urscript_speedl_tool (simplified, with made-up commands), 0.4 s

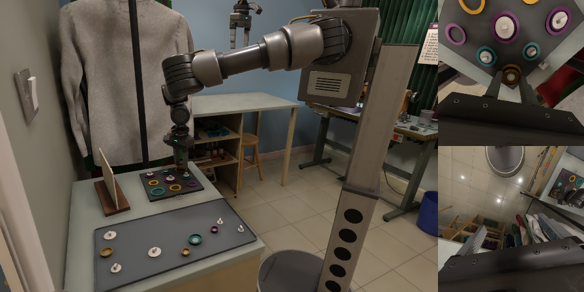R 89 16 1169, 0 100 0, -52 0 -86, 110. L -139 463 922, 0 100 0, -78 0 62, 36. Base. Camera 504, 1 38 92, 100 -3 0

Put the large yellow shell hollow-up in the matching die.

right: speedl(in_tool([0.000, 0.000, 0.000, 0.00, 0.00, 0.00]), a=5)
right: rq_move(0)
left: speedl(in_tool([-0.001, -0.001, 0.024, 0.01, 0.00, 0.00]), a=5)
left: rq_move(137)
set_base([0.000, 0.000, 0.000])
